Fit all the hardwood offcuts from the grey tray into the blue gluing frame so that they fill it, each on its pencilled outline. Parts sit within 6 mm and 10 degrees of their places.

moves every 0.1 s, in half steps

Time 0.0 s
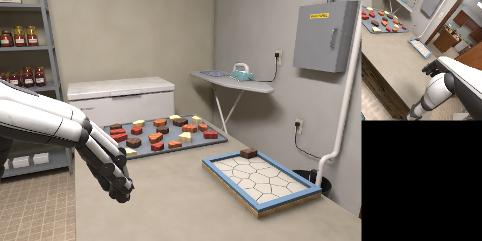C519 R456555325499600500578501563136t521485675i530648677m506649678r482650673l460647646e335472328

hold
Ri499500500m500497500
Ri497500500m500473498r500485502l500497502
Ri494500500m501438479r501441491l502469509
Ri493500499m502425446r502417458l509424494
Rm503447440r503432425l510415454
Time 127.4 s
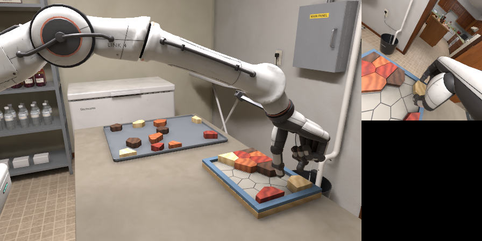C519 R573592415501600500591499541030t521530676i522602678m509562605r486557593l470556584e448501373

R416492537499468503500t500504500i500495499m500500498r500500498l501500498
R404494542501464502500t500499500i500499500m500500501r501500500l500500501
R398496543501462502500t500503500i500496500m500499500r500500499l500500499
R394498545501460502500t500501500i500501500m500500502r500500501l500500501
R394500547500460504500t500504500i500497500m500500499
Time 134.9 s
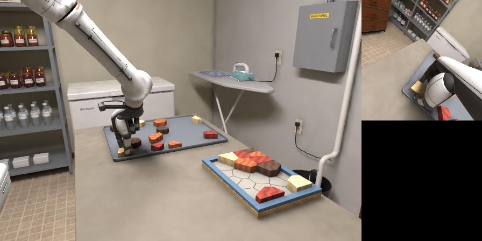C519 R443603476500600499449500586023t521536676i521597678m509563592r486559583l470558575e410469396

R499478498
R498468496
R500462496500502500500
R514456488500508500500
R529456477500512500500
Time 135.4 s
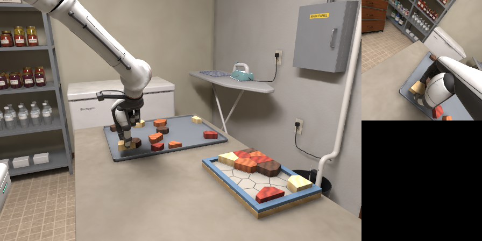C519 R445594474500600500452500588023t521536676i521597678m509563592r486559583l469559575e407465392

R547464465500520500500
R561474457500528500500
R572484449500532500500
R583490443500536500500
R583494440500536500500
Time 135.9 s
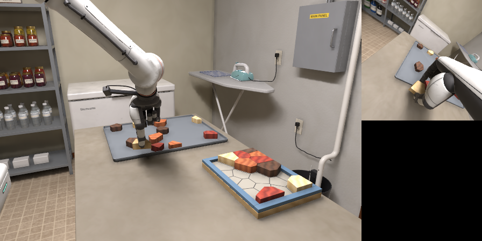C519 R464589462499600500479500598023t521536676i521597678m509563592r486559583l469559575e408462384

R585496439499538498500
R583498440499538498500
R584498442499536498500
R586498441499538498500t499506499i501494499r500501499
R583496440499538498500
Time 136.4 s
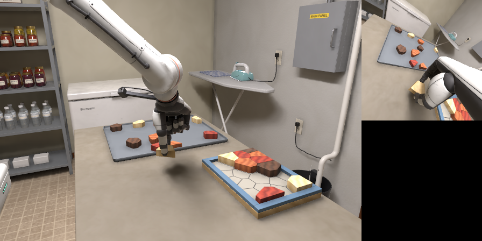C519 R487589446498600500515500599023t521536676i521597678m509563592r486560582l469559575e413462377

R583496440498538496500
R583498443498536496500
R583498443499536498500
R584498442499538498500
R586498441498538496500
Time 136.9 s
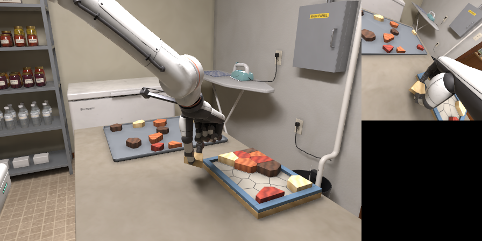C519 R511589430498600500549501587023t520536676i521597678m509563592r486560582l469559574e419465372

R583498443498536496500
R583498443498538496500
R584502442498538496500
R585502444498538496500
R582504446498536496500
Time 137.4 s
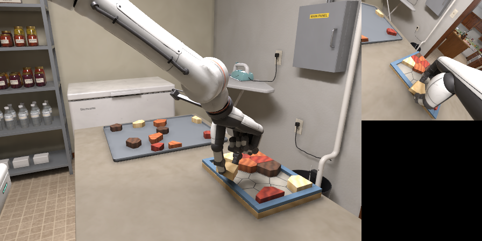C519 R534590415498600500576502565023t520536676i521597678m509563592r486560582l469559574e426470369

R573506450498532496500
R560508460498526496500
R542504472498520496500
R527502483498512496500
R512500493498506496500t502506499
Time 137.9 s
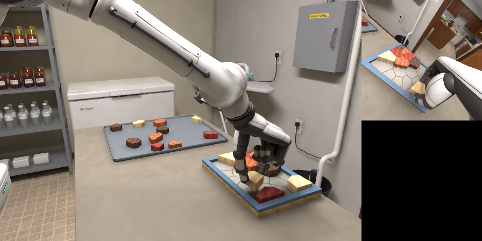C519 R547591406498600500587501549023t520536676i521597678m509563592r486560582l469559574e432476367

hold
hold
hold
hold
hold
R498498501
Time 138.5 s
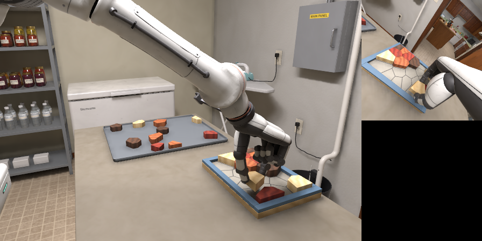C519 R547592406499600499587501549023t521535676i521596678m509563592r486560582l469559574e432476368

hold
R498500501
hold
hold
R497496499
hold
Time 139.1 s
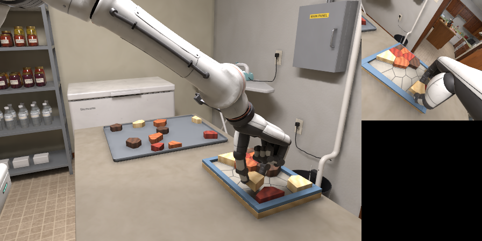C519 R547592407499600499587501549023t521535676i521596678m509563592r486560582l469559574e432476368

hold
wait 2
R499502498
R500506500502498499500
R500512500
R499516498t499506499
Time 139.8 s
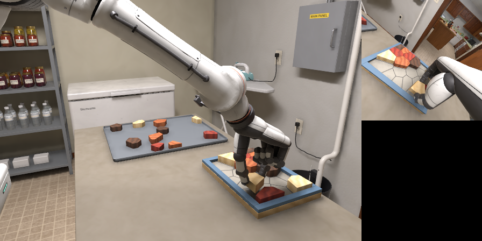C519 R547593407500600500587500550023t521535676i521596678m509563592r486560582l469559574e433476368

R497518499
R497518499
R498514496
R497508495
R496502493
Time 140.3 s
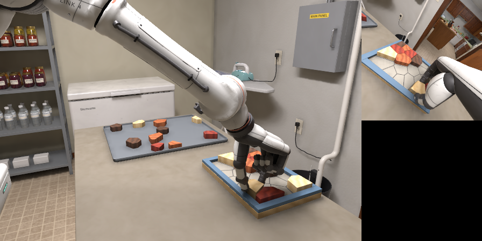C519 R547598406500600500587500550023t520536676i521597678m509563592r486560582l469559574e435478368

R497500495
R498500496
R498502496
hold
hold
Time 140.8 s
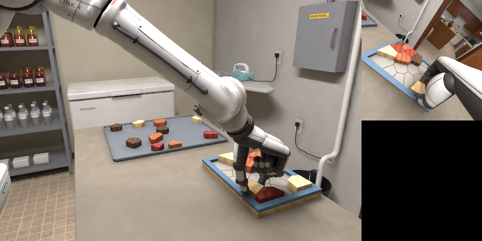C519 R547599405500600500587500550023t520536676i521597678m509563592r486560582l469559574e435478367

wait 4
R498496496
hold
hold
hold
Rt500503499i500497499
Rt500499500i500499500
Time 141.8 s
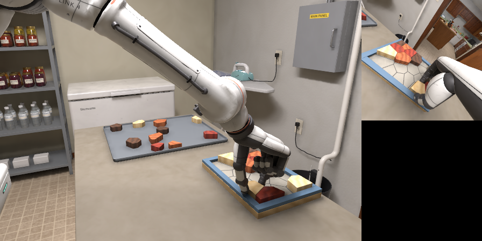C519 R547598405500600500587500549023t521536676i521597678m509563592r486560582l469559574e435478367

Ri500501500
Rt500498500i500502500
Rt500498500i500502500
Rt500498500i500502500
Rt500499500i500502500m500499504r500499503l500499502
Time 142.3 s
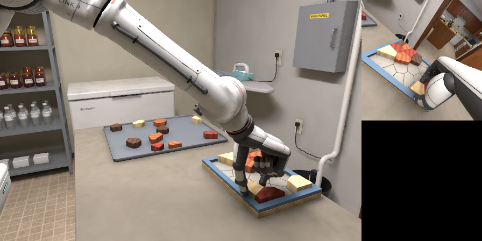C519 R547598405500600500587500550027t521533676i521600678m509563592r486560582l469559574e435478367

Rm500499508r500498507l500498505
Rm500500509r500499505l500499505
Rm500500508r500501505l500501504
Rm500499504r500500503l500500502
Rt501500500m499500503r500500503l500500502
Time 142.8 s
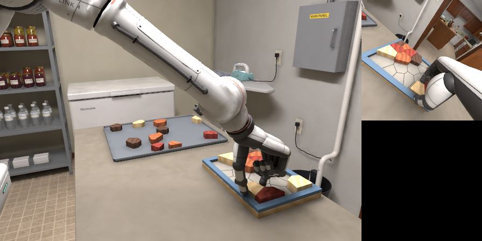C519 R547598405500600500587500550027t521532676i521601678m509561603r486558591l469557581e435478367

Rm499501502r500499502
R498496501r500499502l501500502
R497490499r500499502
R497482499m500500501r500499502l501499501
R499476498l500499501
R492476507t500501500i500498500l501499501
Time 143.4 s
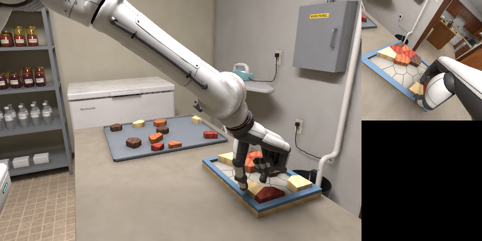C519 R547595405500600500587500550028t521532676i521602678m509561605r486557594l469556583e434477367

R484480520500498500500t500505499i500494499m500500498r500501498l501499499
R471482539t500501500i500498500m500500501r500501500l501499501
R462486555498496501500t500504500i500495499m500500499r500500498l500500499
R451490568t500499501i499500500m500501502r500500501l500500501
R445494578500496500500t500501500i500497500m500501500r499500500
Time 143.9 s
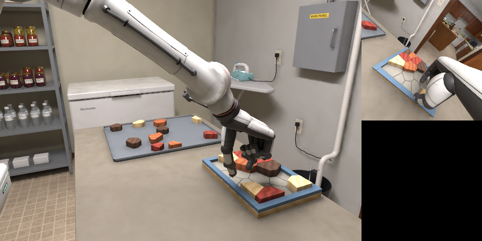C519 R539591417499600500586501551022t522536676i521597678m509561604r486557593l470556583e428472371

R442496585500496500500t500499500i500501500m500501501r500500501
R440498586500496500500t500499500m500500501
R439498584501494502500
R439498584
R440498586500496500500
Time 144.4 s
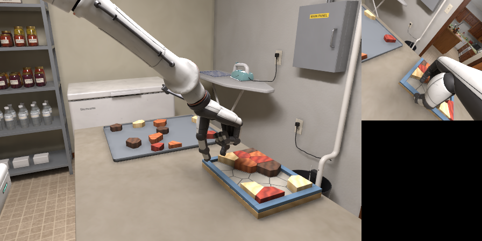C519 R523591440499600499584501555024t521535677i522598678m509562606r486557594l470555584e421469380

R440498586500496500500
R442498582501496502500
R441498583501494502500
R440500586
R440502586502496499500
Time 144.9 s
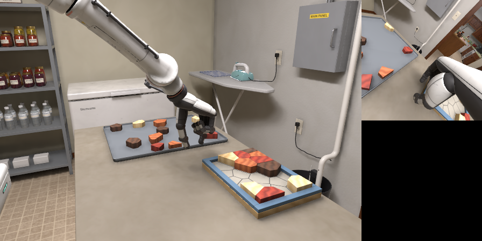C519 R507591464500600499581501558024t521535677i522598678m509562606r486557594l470555584e415468389

R441508583502496499500
R439510584501496502500
R442514578501496502500
R452516566502496499500
R465514549502496499500
